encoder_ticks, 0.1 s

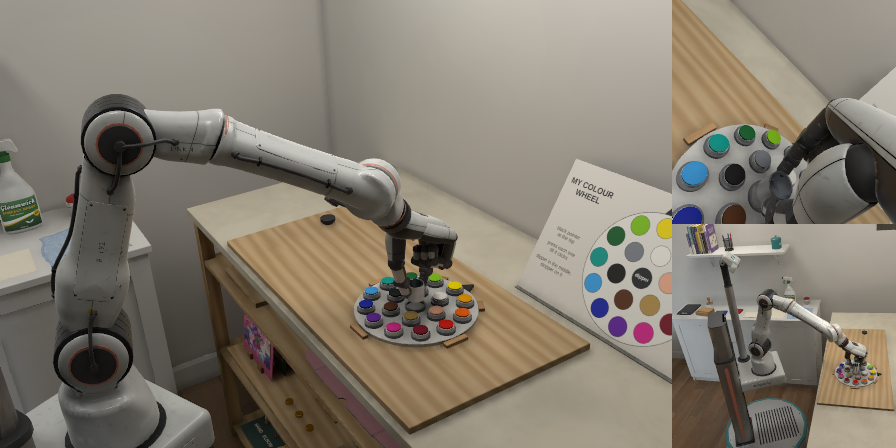R joints 37 11 107 24 37 -62, 588 -292 81, 1 0 -100, 99 -15 1, 17, tips 22 40 177, 21 92 178, 9 64 89, -15 61 80, -31 59 73. Torso joints 401. Base. Camera -443 -905 805, 71 55 -44, 58 -81 -7
2469,2175,3266,2322,2472,1342,17,22,40,177,21,92,178,9,64,89,-15,61,80,-31,59,73,401,0,0,2048

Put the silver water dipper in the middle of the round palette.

2468,2177,3268,2317,2467,1347,1,22,51,174,23,82,176,9,64,89,-15,60,80,-30,59,73,401,0,0,2048
